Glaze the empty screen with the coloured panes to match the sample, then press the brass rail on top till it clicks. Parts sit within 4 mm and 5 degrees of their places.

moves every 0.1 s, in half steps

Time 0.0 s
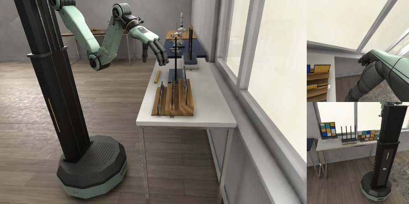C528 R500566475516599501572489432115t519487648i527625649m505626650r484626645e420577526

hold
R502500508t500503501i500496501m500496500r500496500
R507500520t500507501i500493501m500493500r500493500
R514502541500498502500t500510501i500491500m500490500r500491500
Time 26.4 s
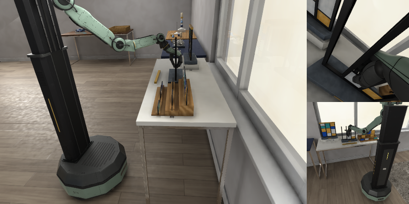C528 R543625641504600499600496493004t520543649i528566650m506565650r484565645e435567598

Rm500501500r500502500
Rt500499500i500501500m500501500r500502500
Rt500497500i500503500m500503500r500503500
Rt500493500i500509500m500508500r500508500
Rm500508500r500508501
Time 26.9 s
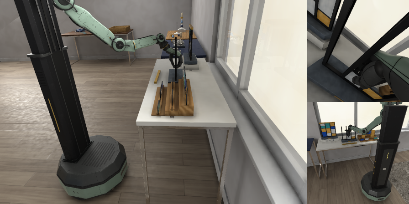C528 R543625641504600499600496493008t520541649i527568650m506568650r484568645e435567598

Rt499497500m500506500r500506501
hold
R500498500r500502500
R500488500r500501500
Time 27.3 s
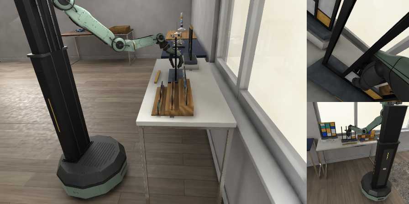C528 R543625641504600499600496493020t519536649i527576650m506575650r484576645e435567598

R498474500
R490454501
R476442501
R454448502
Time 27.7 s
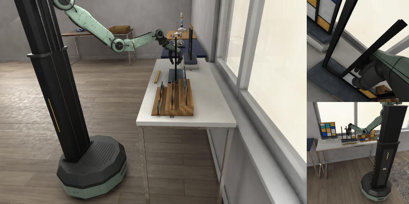C528 R541618641504600499600496493020t519536649i527576650m506576650r484576645e433569597

R434464503
R426478504
R430484502
R447488485502500500500
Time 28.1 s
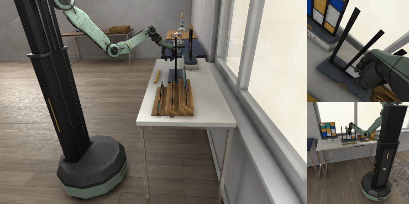C528 R525610642505600499600495494020t519536649i527576650m506576650r484576645e423577595

R464490460502500496500
R474490431505500490500
R479490409509500482500
R483490399513502473500
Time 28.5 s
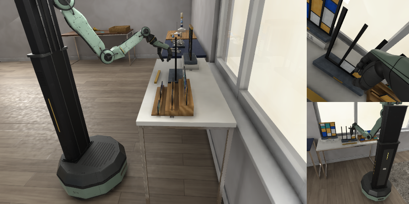C528 R520607632511599503599489493020t519536649i527576650m506576650r484576645e412586585

R485490401512502467500
R489492400510502465500
R493492400506502468500
R501488400503504472500
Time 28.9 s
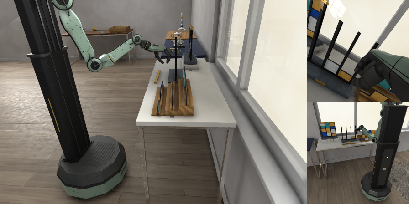C528 R518604607537592511593464490020t519536649i527576650m506576650r484576645e393594571

R509486397499506476500
R521484401495506486500
R531484404494506494500
R539486404494506496500
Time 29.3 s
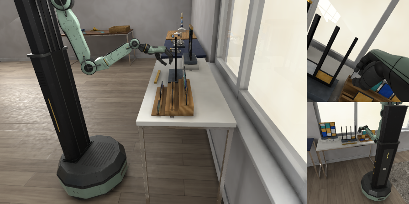C528 R522601588548588508588454488020t519536649i527576650m506576650r484576645e389595566

R541490404492506498500
R541490404492506504500
R539492406493506512500
R539492406493506522500
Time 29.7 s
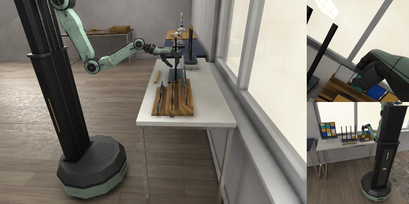C528 R531599564545589501589456487020t519536649i527576650m506576650r484576645e399593563

R539494408494506530500
R539496410496504534500
R537498412498504536500
R535498412502502534500
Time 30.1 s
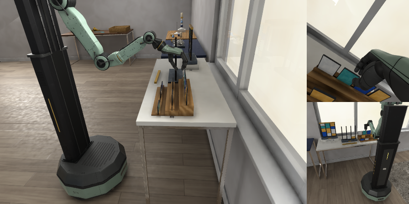C528 R538599546524597498596476485020t519536649i527576650m506576650r484576645e420585556

R533500412502502530500
R528504422501502520500
R521506439501502512500
R512510461
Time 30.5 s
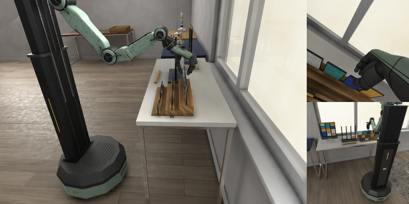C528 R545600527504600499599496484020t519536649i527576650m506576650r484576645e434574547

R507510482500500500500
R502506492
R500502498
hold
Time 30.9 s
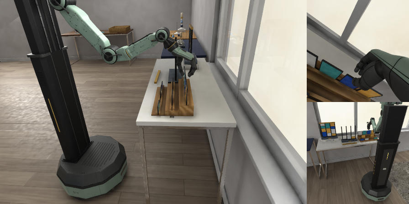C528 R545601524504600500599496484020t519536649i527576650m506576650r484576645e434573546

hold
hold
R502508500
R502518498
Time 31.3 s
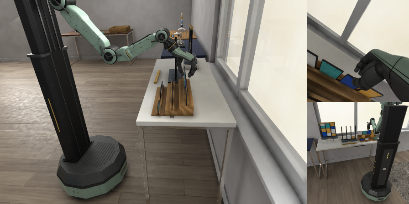C528 R546602524504600499599496484020t519536649i527576650m506576650r484576645e434573546

R502530498
R502536498t500502500i500498500m500499500r500498500
R500530500t500506500i500495500m500495500r500495500
R500518500i500495500r500495500
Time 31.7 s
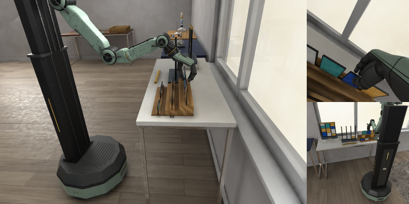C528 R546609524504600499599496484016t519539649i527573650m506574650r484574645e433575546

Rt500505500i500494500m500495500r500495500
R500502500t500505500i500494500m500495500r500495500
Rt500505500i500494500m500495500r500495500
Rt500501500i500494500m500495500r500498500
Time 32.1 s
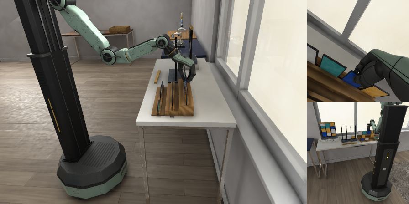C528 R546610524504600499599496484004t519544649i527566651m506567650r484568646e433575546

Rt500503499i500498499m499500500
Rt501510497i500496498m500499499r500498499
R500500500t502517494i499494497m500498498r500497499
R500488500t502520493i499491496m500496498
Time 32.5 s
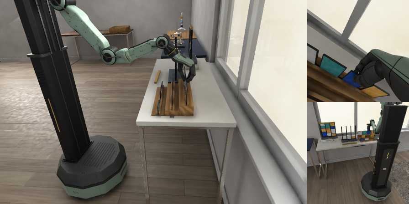C528 R546610524503600499599496484002t519545649i527565650m505567650r484568646e433575546

R500472500
R502446500i500490496m500495498r501496498
R504424502500500496500
R516410507497500486500
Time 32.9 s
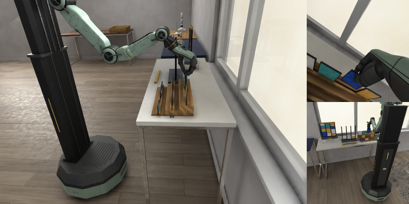C528 R547597524507600499598493484001t520546649i528565650m505566649r484566645e435573546

R529410517495500478500i499489496r500499500
R542422532494500470500
R546442546494500466500
R541458562496498464500
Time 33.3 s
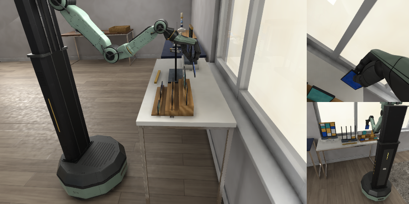C528 R557581532529596495594471485001t520546648i527566650m505566650r484566645e436573549

R532466572498498464500
R522472585500498466500
R513472597502498470500
R505474602505498482500
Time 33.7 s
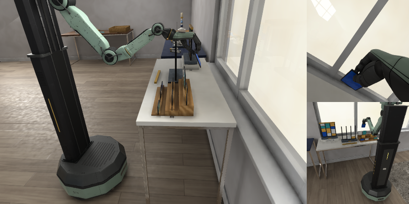C528 R562575549549587496586451486001t520546648i527566650m505566650r484566645e431578557

R501472602508496492500
R499472602508496498500
R495472602508496500500
R489472603508496502500
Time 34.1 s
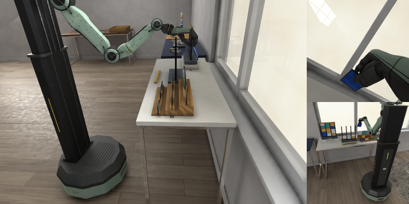C528 R562568575552585503585449485001t520546648i527566650m505566650r484566645e431578566

R487472603508494502500
R485472603508494502500t500517494i500488495r500498499
R485472601506496502500
R485470599506496502500
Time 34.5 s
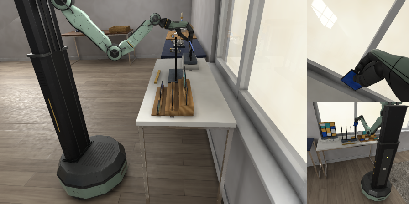C528 R558562598551586509586451485001t520546648i528566650m505566650r484566645e432576575

R483470601508496502500
R481470601508496502500
R481466601506496504500
R483466599503496512500
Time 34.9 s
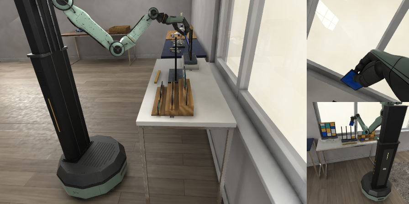C528 R555556617549586514587453485001t520546648i528566650m505566650r484566645e434572585

R485464599499496522500
R487464595494498530500
R487464591490498535500
R487466589488498535500
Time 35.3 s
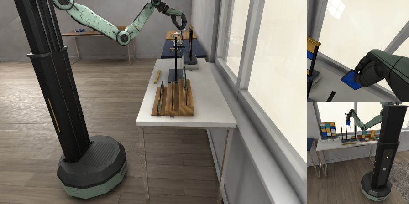C528 R551549641527596510596475488001t520546648i528566650m505566650r484566645e444557600

R487466587486500533500
R484468585487500529500
R484470583489500523500
R486484571493500514500
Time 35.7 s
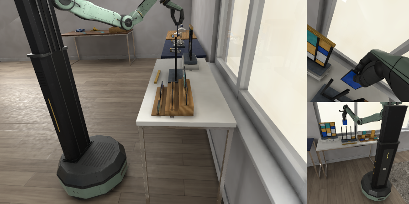C528 R547543659507600501599493489001t520546649i528565650m505566650r484566645e451534614

R489496553496500508500
R493508528
R499514510500498500500
R500512500
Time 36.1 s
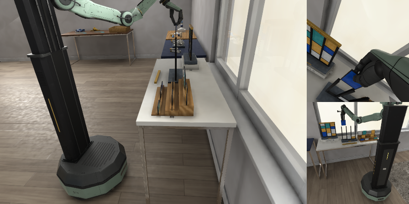C528 R545545665504600499599496490001t520546649i528565650m505566650r484566645e450528619

hold
hold
hold
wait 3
R498506498498500498500
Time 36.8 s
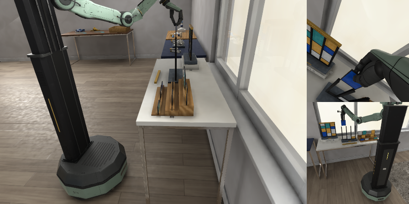C528 R545545664504600500599496490001t520546649i528565650m505566650r484566645e450529619

R496516498498498496500
R496522500t499517494m501495498r500499500
R498522500498498498500
R500526500
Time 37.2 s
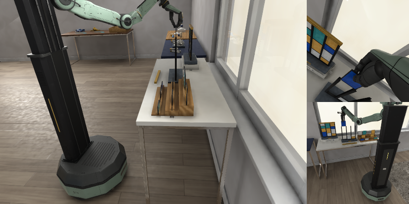C528 R545549664506600499599494491001t519546649i528565650m505566650r484566645e448533618

R500534500500500500500
R500552498
R500572498502500500500
R500588498
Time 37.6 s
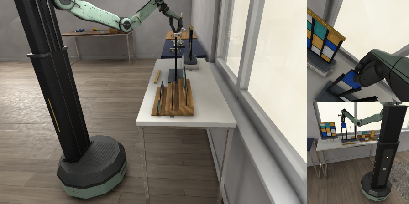C528 R545559664506600498599494491001t519546649i528565650m505566650r484566646e446539617

R500596500
R500598500
R500596500
R500598498
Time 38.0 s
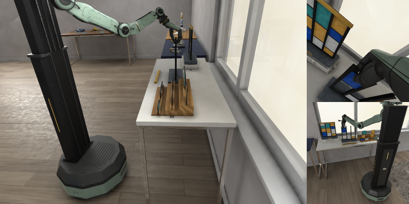C528 R545580664506600499599494491001t519546649i528565650m505566650r484566646e443547614

R500598498
R500596500r500498499
R500594500
R500584500
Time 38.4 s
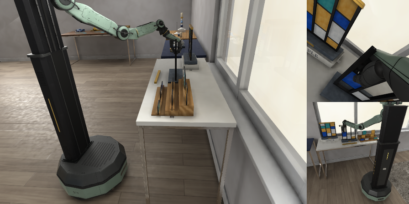C528 R545604664506600499599494492001t519546649i528565650m505566650r483566645e441550613

R500568500
R500548500
R500532500t500513496i499491497m500497498
R500518498t500504499i500497499m500499499r500499500
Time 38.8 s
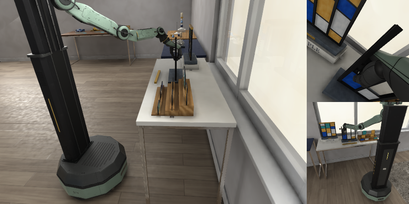C528 R545616664506600499599494491001t519545649i528565650m505566650r483566645e441550613

R500510498t500499500i500501500m500501500r500501500
hold
Ri500501500m500501500r500502500
Rt500499500i500501500m500501500
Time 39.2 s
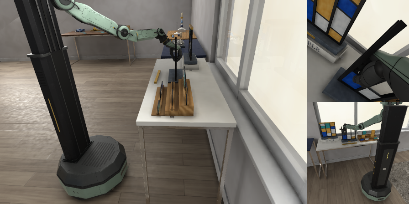C528 R545617664507600499599493492005t519543649i528567650m505567650r483567645e442550613

Rt500497500i500503500m500503500r500503500
Rt500493499i500507499m500507500r500507500
Ri500507500m500507500r500508500
Rt500496500i499505500m500505500
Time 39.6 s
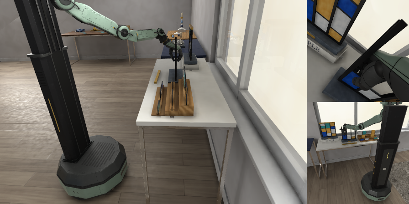C528 R545618664506600499599493491018t519537648i528574650m505574650r483575645e441550613

R500498500
R500486500
R498470500i500501500
R486454501
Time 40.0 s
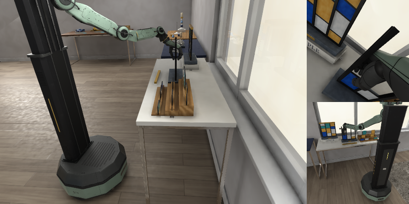C528 R544613664507600499599493491020t519536649i527576650m505575650r483576645e441551613

R472442503
R452452505
R434466505
R428480506
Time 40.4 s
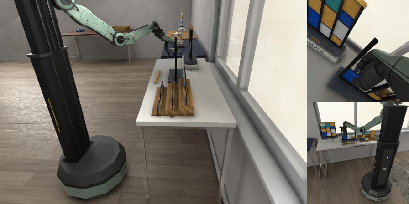C528 R535604665507600499599493491020t519536649i527576650m505575650r483576645e433560611

R432482502
R447482483500500500500
R464480456504500496500
R477480435507500490500
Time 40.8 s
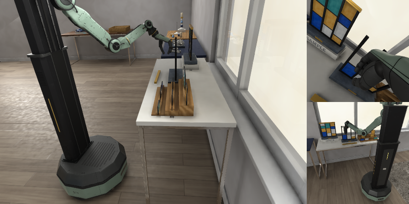C528 R523599659510599502599490491020t519536649i527576650m505575650r483576645e424570606

R482480423511500483500
R484480417513500479500
R483480411515500475500
R485480403516502469500
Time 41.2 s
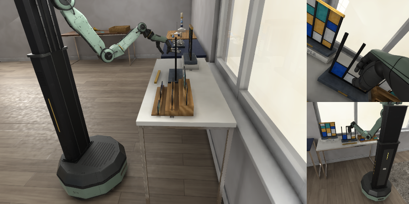C528 R520594641527595512596474489020t519536649i527576650m505575650r483576645e413584592

R489480396514502467500
R490482392510504469500
R494484390505504476500
R500488390499506486500
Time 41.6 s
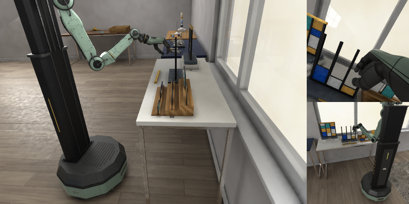C528 R519590618546587517589456485020t519536649i527576650m505575650r483576645e398592576

R508494391494506496500
R518502393488506507500
R535510400487506519500
R551514411485506529500
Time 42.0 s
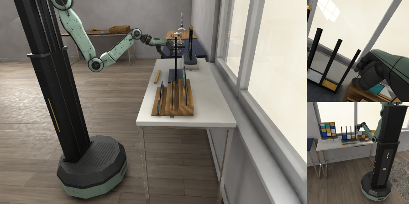C528 R524591595539592509591463485020t519536649i527576650m505575650r483576645e399593571

R564518425486506535500
R573520438490504535500
R577518448492502532500
R578516454494502530500
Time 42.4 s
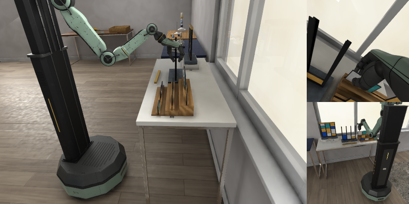C528 R539596582514599501598487485020t519536649i527576650m505575650r483576645e422583570

R570516462495502522500
R561520471497502514500
R541522480498502506500
R522518491
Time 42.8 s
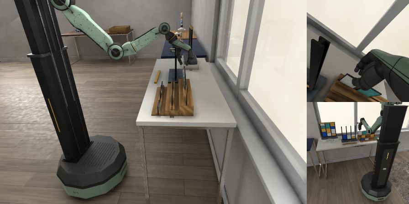C528 R550600576503600499599497484020t519536649i527576650m505575650r483576645e437573569

R508512498500500498500
hold
hold
R500500502500500500500
hold
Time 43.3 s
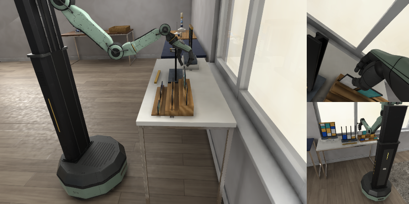C528 R551601576504600499599496484020t519536649i527576650m505575650r483576645e437573569

R500500500
hold
hold
R502508498
R502518498
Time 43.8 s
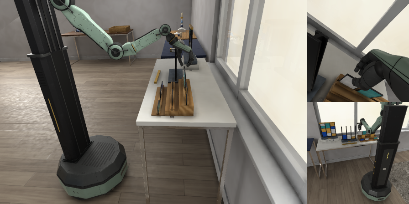C528 R551602575504600499599496484020t519536649i527576650m505575650r483576645e437573569

R500530498
R500536500t500502500i500499500m500499500r500498500
R500530500t500505500i500496500m500496500r500495500
R500520500t500505500i500496500m500496500r500495500
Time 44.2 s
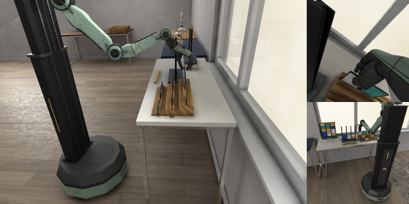C528 R551609575503600499599497484015t519539649i527573650m505573650r483573646e436574568

R500508500t500505500i500496500m500495500r500495500
Rt500504500i500496500m500495500r500495500
Rt500504500i500495500m500495500r500495500
Rt500505500i500495500m500495500r500494500
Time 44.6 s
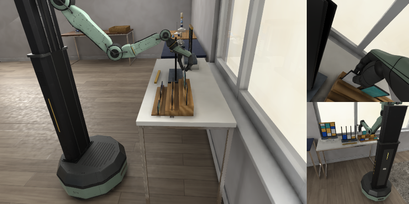C528 R551610575504600499599496484006t520543649i527569650m505568650r483568646e435574568

Rt500500499i500495500m500495500r501500500
Rt500500499i500495500m500501500
Rt500507498i500499499m500499499r501497499
Rt501515497i500497498m500498499r500498499
